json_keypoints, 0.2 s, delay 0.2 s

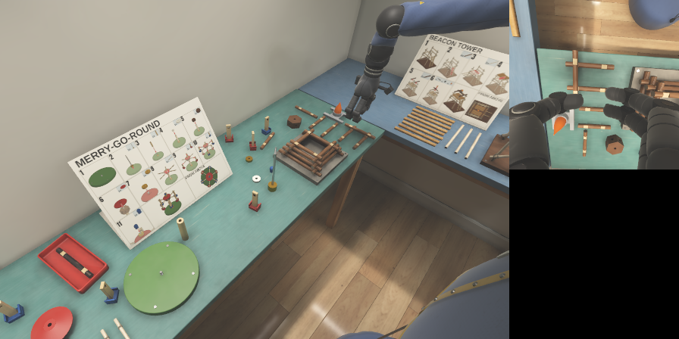R 757 -390 118, 0 1 -100, -24 97 1, 32, tips 0 -28 158, 15 26 161, -15 26 161. Base. Camera 206 468 783, 57 -39 -72, -55 -84 1
{"arm": {"points": [756.8, -390.3, 237.7, 762.9, -414.7, 117.6, 750.6, -364.5, 117.9], "thumb": [0.0, -28.0, 158.5], "index": [15.2, 26.2, 160.6], "middle": [-15.2, 26.2, 160.5]}, "base": [0.0, 0.0, 0.000]}

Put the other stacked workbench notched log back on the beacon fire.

{"arm": {"points": [757.5, -438.2, 176.4, 763.6, -463.6, 56.5, 751.4, -413.3, 56.4], "thumb": [0.0, -28.3, 158.8], "index": [15.2, 26.3, 160.6], "middle": [-15.2, 26.3, 160.5]}}
